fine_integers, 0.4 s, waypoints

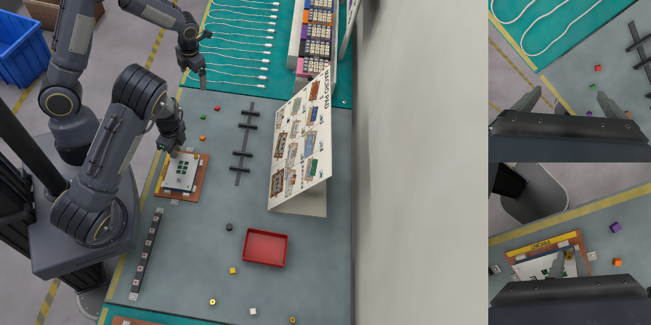R 331 62 848, 0 0 -100, 69 73 0, 21. L 477 299 927, 1 0 -100, 34 -94 1, 110. Base. Camera 269 -674 1912, 21 49 -85, 93 -37 2
33101,6221,84754,-11640,-29177,48,2092,47739,29876,92683,30906,5353,84,10958,0,0,0

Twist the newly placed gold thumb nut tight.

33085,6223,84744,3286,-31242,77,2092,47728,29889,92681,30922,5356,85,10958,5,-11,6
